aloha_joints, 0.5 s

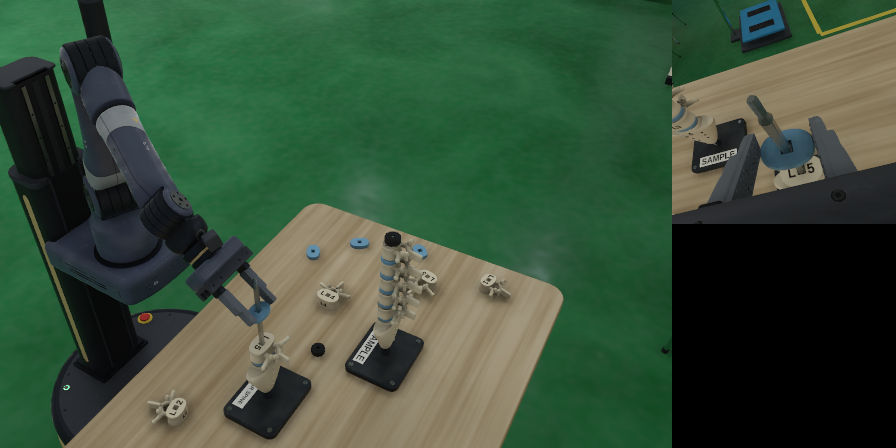R joints 25 22 89 -132 -29 -61, 610 -171 263, 79 2 -61, 3 -100 0, 47. Torso joints 422. Base. Camera 1138 -768 1089, -41 66 -63, 85 53 0
[0.442, 0.385, 1.546, -2.301, -0.504, -1.070, 0.43, 0.422, 0.000, 0.000, 0.000]

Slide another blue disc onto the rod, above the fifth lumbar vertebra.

[0.442, 0.495, 1.651, -1.917, -0.385, -1.491, 0.37, 0.422, 0.000, 0.000, 0.000]
